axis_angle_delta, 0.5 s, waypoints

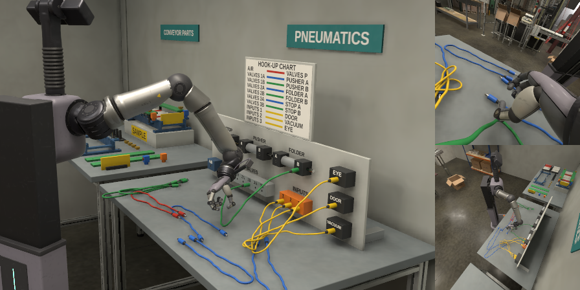R 218 -546 920, -24 -44 -87, -89 46 1, 16, tips 14 19 91, 14 60 91, 5 36 63, -8 34 56. Base. Camera -1099 -1292 1488, 84 49 -23, 51 -86 1

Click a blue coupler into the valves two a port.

position: -0.2 0.1 -2.5; rotation: 0.02 0.01 -1.00 3.5; gripper: 1.7; thumb: 0.0 0.0 0.0; index: 0.0 0.0 0.0; middle: 0.0 0.0 0.0; ring: 0.0 0.0 0.0
base: 0.0 0.0 0.1
